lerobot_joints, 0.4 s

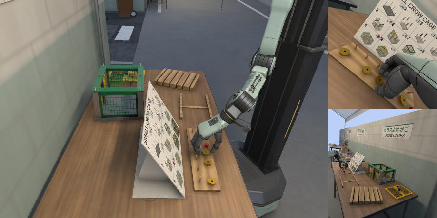R joints -36 10 80 -32 -70 60, 566 237 37, 0 0 -100, 95 -33 0, 40, tips 20 28 148, 30 87 150, 8 87 149, -13 48 80. Torso joints 744. Base. Camera 1057 838 737, -35 -76 -55, -91 41 3
{"j1.pos": -35.6, "j2.pos": 9.6, "j3.pos": 80.5, "j4.pos": -31.7, "j5.pos": -69.7, "j6.pos": 60.4, "grip.pos": 34, "thumb_x.pos": 19.6, "thumb_y.pos": 28.2, "thumb_z.pos": 148.3, "index_x.pos": 30.3, "index_y.pos": 87.1, "index_z.pos": 149.6, "middle_x.pos": 8.0, "middle_y.pos": 86.7, "middle_z.pos": 149.5, "ring_x.pos": -13.3, "ring_y.pos": 48.2, "ring_z.pos": 79.6, "t1.pos": 743.6, "forward.pos": 0.0, "left.pos": 0.0, "turn_left.pos": 0.0}

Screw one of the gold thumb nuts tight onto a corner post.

{"j1.pos": -35.5, "j2.pos": 9.8, "j3.pos": 79.1, "j4.pos": -32.0, "j5.pos": -68.5, "j6.pos": 61.2, "grip.pos": 31, "thumb_x.pos": 19.6, "thumb_y.pos": 28.9, "thumb_z.pos": 148.7, "index_x.pos": 30.6, "index_y.pos": 84.7, "index_z.pos": 150.4, "middle_x.pos": 8.0, "middle_y.pos": 84.5, "middle_z.pos": 149.4, "ring_x.pos": -13.3, "ring_y.pos": 48.2, "ring_z.pos": 79.3, "t1.pos": 743.7, "forward.pos": 0.0, "left.pos": 0.0, "turn_left.pos": 0.0}
